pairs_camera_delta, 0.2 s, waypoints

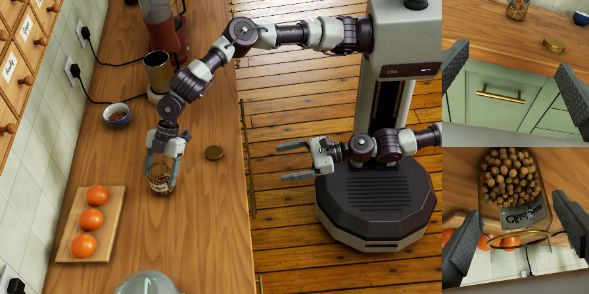R -183 93 1374, -19 93 33, 84 33 -44, 82. L 183 47 1353, -97 19 14, -5 -74 67, 104. Camera 1118, -13 -66 -74

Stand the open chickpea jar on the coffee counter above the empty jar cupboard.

R: position x=+0 y=-1 z=+0 | L: position x=+0 y=+0 z=+0 rotation rx=-0.1 ry=-0.1 rz=+0.0
